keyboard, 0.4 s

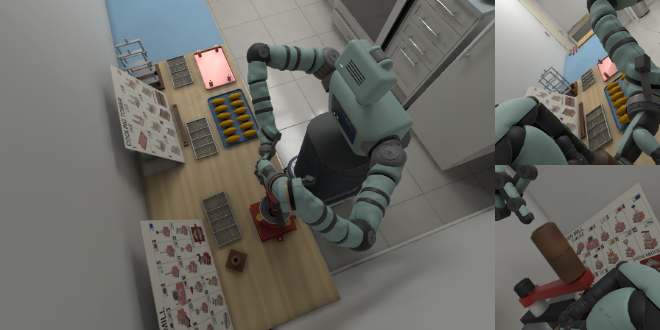R 64 838 278, 50 9 -86, -86 0 -51, 0, tips 12 34 105, 18 41 105, 3 41 104. L 34 733 280, -7 98 18, 58 19 -80, 0, tips 18 -37 67, 15 -39 104, 5 -37 62. Base. Camera 1047, -3 92 39, 100 3 0

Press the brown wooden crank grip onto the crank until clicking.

R> r5 L> f8
